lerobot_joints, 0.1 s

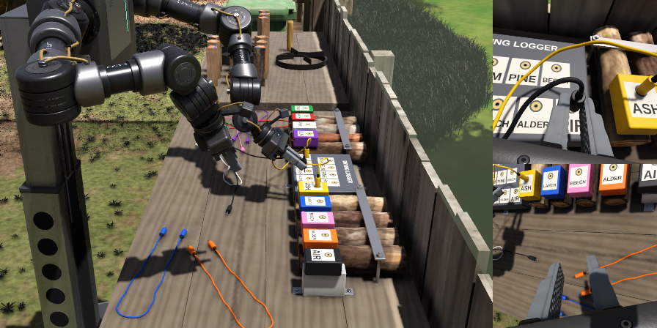R joints 63 78 -61 115 -64 5 -69, 476 -402 1143, 33 41 -85, 32 -89 -31, 27. L joints 79 -6 -127 75 -35 -54 -22, 639 -34 972, 79 -10 -60, -13 -99 0, 13. Torso joints 919. Base. Camera 590 -1634 1701, -6 91 -42, 100 7 0
{"right_j1.pos": 62.7, "right_j2.pos": 77.9, "right_j3.pos": -60.7, "right_j4.pos": 115.2, "right_j5.pos": -63.6, "right_j6.pos": 4.6, "right_j7.pos": -69.4, "right_grip.pos": 24, "left_j1.pos": 78.5, "left_j2.pos": -6.3, "left_j3.pos": -126.9, "left_j4.pos": 75.2, "left_j5.pos": -35.0, "left_j6.pos": -53.8, "left_j7.pos": -22.4, "left_grip.pos": 11, "t1.pos": 919.1, "forward.pos": 0.0, "left.pos": 0.0, "turn_left.pos": 0.0}

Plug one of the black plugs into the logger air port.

{"right_j1.pos": 62.6, "right_j2.pos": 78.0, "right_j3.pos": -60.7, "right_j4.pos": 115.2, "right_j5.pos": -63.5, "right_j6.pos": 4.6, "right_j7.pos": -69.5, "right_grip.pos": 24, "left_j1.pos": 75.3, "left_j2.pos": -6.9, "left_j3.pos": -127.9, "left_j4.pos": 68.5, "left_j5.pos": -28.2, "left_j6.pos": -51.0, "left_j7.pos": -29.3, "left_grip.pos": 0, "t1.pos": 920.0, "forward.pos": 0.1, "left.pos": 0.0, "turn_left.pos": 0.0}
